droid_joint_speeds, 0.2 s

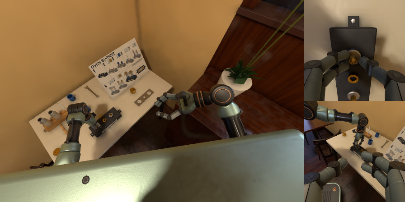R joints -14 21 136 78 -84 29, 334 -73 401, 11 88 -46, 99 -7 11, 24, tips 0 -21 145, 12 20 146, -12 20 146. L joints 4 12 80 13 -84 -146, 429 319 68, -1 -1 -100, 81 59 -1, 17, tips 0 17 145, 12 -17 146, -12 -17 146. Torso joints 930. Base. Head -8 61. Camera 117 -10 874, 48 -7 -88, -15 -99 0

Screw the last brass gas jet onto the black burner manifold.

[0.00, 0.00, 0.00, 0.00, 0.00, 0.00, 0.81, 0.000, 0.000, 0.000, 0.000, 0.000, 0.000, 0.000, 0.000, 0.000, -0.02, 0.02, 0.02, 0.02, 0.02, 2.15, 0.86, 0.000, 0.000, 0.000, 0.000, 0.000, 0.000, 0.000, 0.000, 0.000, 0.000, 0.000, 0.000, 0.00, 0.00, 0.00]
